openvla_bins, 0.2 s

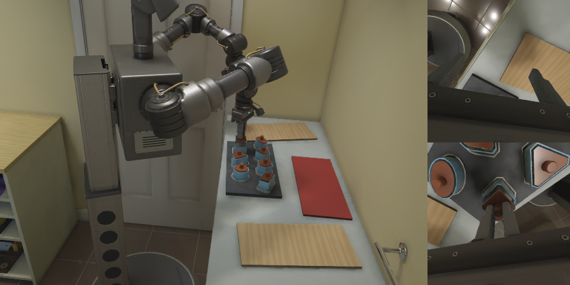R 114 -33 1502, -5 87 48, -54 39 -75, 14. L 90 -173 1680, -5 87 49, 94 -12 31, 110. Base. Camera 1647, 5 -88 -48

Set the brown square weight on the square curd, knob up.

128 136 132 128 128 128 28 128 128 128 128 128 128 255 128 128 128
